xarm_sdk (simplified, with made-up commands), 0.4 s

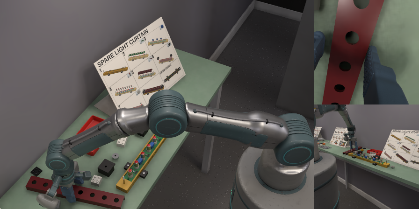R 675 327 21, 0 -1 -100, -19 98 -1, 60. Base. Camera 75 899 1276, 30 -64 -71, -91 -42 0
arm.set_servo_cartesian([675.1, 326.7, 21.1, -179.7, -0.3, -168.8])
arm.set_gripper_position(568)
base.move(0.0, 0.0, 0.0)

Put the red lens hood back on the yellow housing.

arm.set_servo_cartesian([675.0, 323.2, 15.4, -179.7, -0.2, -168.8])
base.move(0.0, -0.1, 0.0)
